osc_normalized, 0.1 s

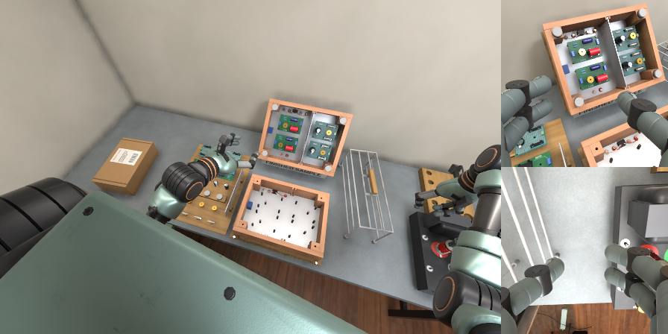R 589 -358 1004, -1 0 -100, 15 -99 0, 36, tips 0 -27 145, 12 26 146, -12 26 146. L 472 218 1121, 90 -20 -38, -25 -96 -10, 59, tips 0 39 146, 12 -37 147, -12 -37 147. Base. Camera 118 29 1608, 50 24 -83, 43 -90 0

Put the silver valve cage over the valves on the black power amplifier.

[0.025, 0.063, 0.010, 0.001, 0.000, 0.014, 0.43, 0.000, 0.000, 0.000, 0.000, 0.000, 0.000, 0.000, 0.000, 0.000, 0.000, 0.000, 0.000, 0.000, 0.000, 0.000, 0.06, 0.000, 0.000, 0.000, 0.000, 0.000, 0.000, 0.000, 0.000, 0.000, 0.000, 0.000, 0.000]
